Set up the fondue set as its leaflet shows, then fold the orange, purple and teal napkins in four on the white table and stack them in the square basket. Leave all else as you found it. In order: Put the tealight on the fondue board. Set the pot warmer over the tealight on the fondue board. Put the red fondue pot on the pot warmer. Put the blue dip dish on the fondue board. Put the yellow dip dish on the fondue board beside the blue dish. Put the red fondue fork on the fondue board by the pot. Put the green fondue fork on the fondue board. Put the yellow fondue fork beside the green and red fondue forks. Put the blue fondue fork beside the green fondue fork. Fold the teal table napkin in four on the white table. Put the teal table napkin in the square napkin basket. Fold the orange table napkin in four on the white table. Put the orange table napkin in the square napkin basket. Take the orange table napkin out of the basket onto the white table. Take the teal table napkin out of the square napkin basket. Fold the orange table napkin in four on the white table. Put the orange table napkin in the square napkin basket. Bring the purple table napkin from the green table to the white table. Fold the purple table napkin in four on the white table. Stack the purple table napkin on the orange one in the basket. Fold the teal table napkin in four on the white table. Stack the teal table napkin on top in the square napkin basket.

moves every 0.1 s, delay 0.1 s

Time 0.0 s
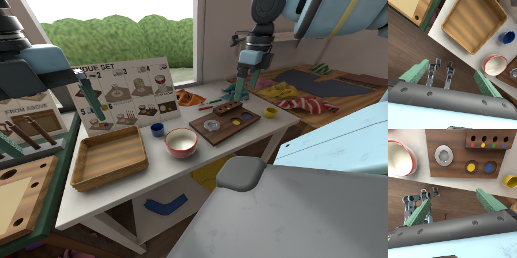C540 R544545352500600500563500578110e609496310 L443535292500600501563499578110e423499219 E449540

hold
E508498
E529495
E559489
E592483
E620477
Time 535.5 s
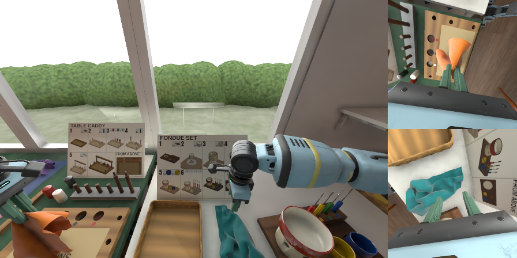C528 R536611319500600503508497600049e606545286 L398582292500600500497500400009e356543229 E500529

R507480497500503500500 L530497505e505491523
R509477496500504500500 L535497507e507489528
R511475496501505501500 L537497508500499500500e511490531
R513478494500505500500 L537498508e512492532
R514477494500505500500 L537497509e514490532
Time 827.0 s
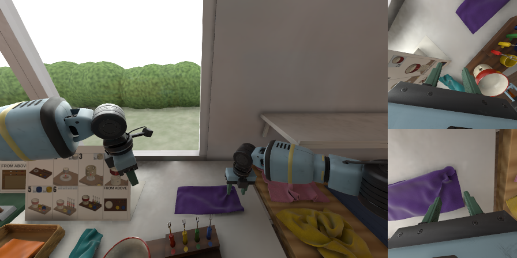C528 R547630340498600500600502499054e601553288 L450584324500600510554508416048e386527276 E500529

R498514501
R499515501
R500514500
R500514500
R500511500
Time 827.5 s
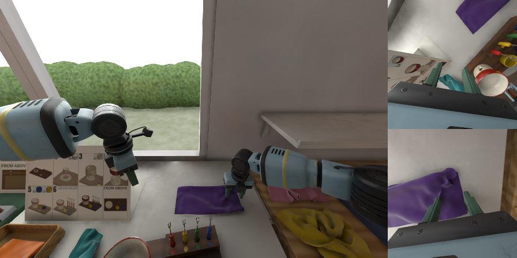C528 R546638341498600500600502500054e599558289 L450584324500600510554508416048e386527276 E500529

R500507500
hold
R500504500
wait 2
R500504500500500500495
hold
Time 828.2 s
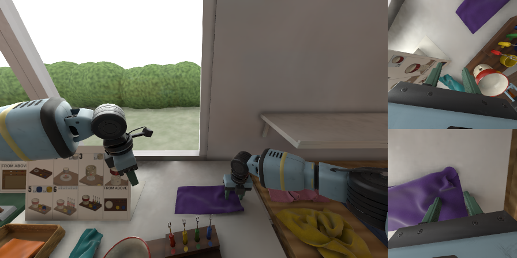C528 R546640341498600500600502499054e598559289 L450584324500600510554508416048e386527276 E500529

hold
R500504499500500501500
R500504499500500501495
hold
R500504499500500500494
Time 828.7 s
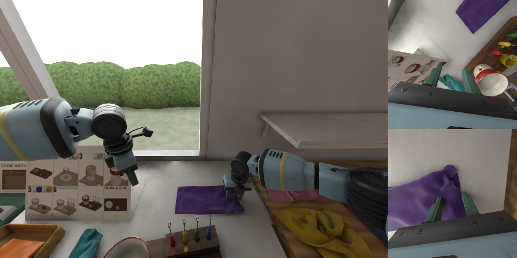C528 R546640341498600500600502499044e598559289 L450584324500600510554508416048e386527276 E500529

hold
R499504499500500501495
hold
R500504499499500500495
Re497498501
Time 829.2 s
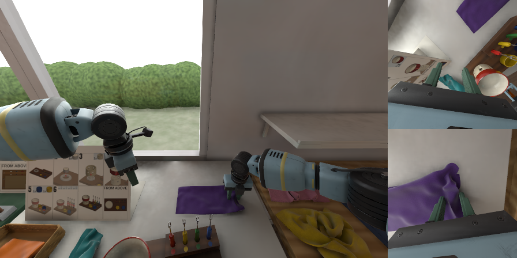C528 R546640341498600500600502499034e599559289 L450584324500600510554508416048e386527276 E500529

R500504499500499500495
hold
hold
R500504500500500500495
hold
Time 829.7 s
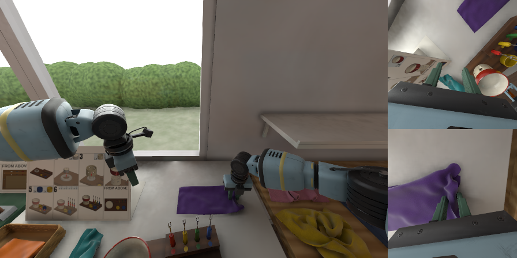C528 R546641341498600500600502500024e598559289 L450584325500600510554508416048e386527276 E500529

hold
hold
R500504499499501500494
hold
R500504499500500500500
hold
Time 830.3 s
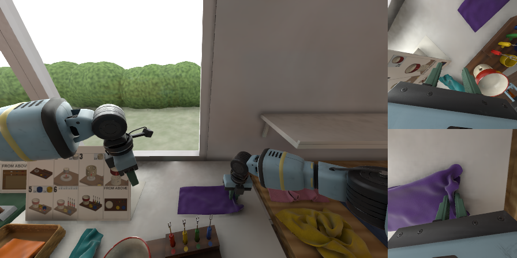C528 R546641341498600500600502499014e598559289 L450584324500600510554508416048e386527276 E500529

R500504499500500500493
R500504499499500500493
R501504499499500500495
R501504499500500500495
hold
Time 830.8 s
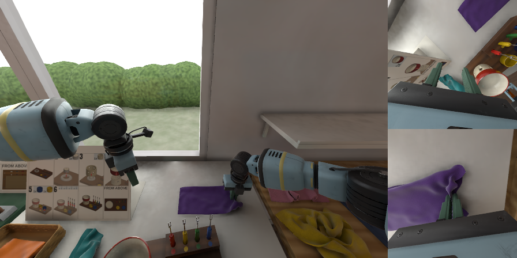C528 R546641341498600500600502499004e598559289 L450584324500600510554508416048e386527276 E500529

hold
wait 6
R501500499
R501496499
R500490500
R498484500
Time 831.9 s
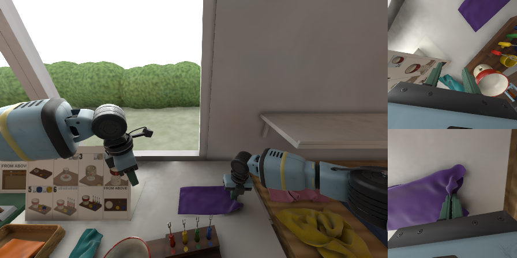C528 R546639341498600500600502499003e598558289 L450584324500600510554508416048e386527276 E500529

R496483500
R495485500
R493487500
R492488500
R492491500
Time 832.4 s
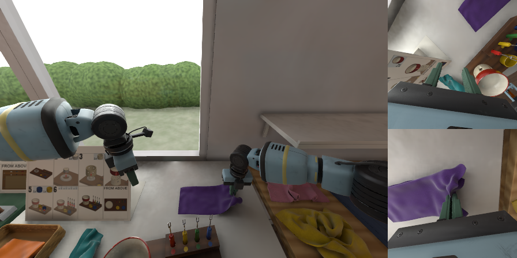C528 R544632341498600500600502499003e599555289 L450584324500600510554508416048e386527276 E500529

R494494500
hold
hold
R500500500
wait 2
R497496500 L499500500
